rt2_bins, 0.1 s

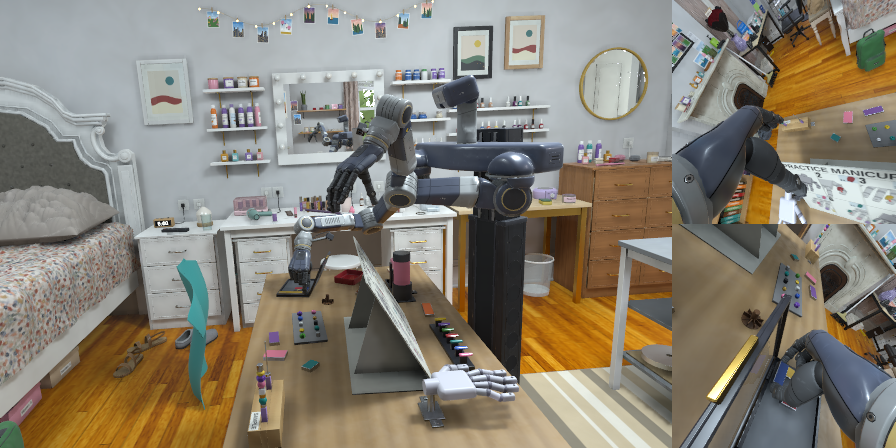R 461 -357 25, -2 1 -100, 61 79 0, 22, tips 16 22 124, 15 72 125, 7 45 62, -10 42 56, -22 41 51. L 569 167 417, 0 0 -100, -100 0 0, 96, tips 15 12 123, 21 -106 124, 4 -106 125, -13 -107 122, -28 -104 102. Base. Camera 1115 1052 595, -48 -85 -21, -87 50 -5

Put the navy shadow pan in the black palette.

0 128 128 128 128 128 128 197 128 126 128 128 130 128 128 128 128 128 128 128 128 128 128 128 128 128 128 128 128 0 128 128 128 128 128 128 128 128 128 128 128 128 128 128 128 128 128 128
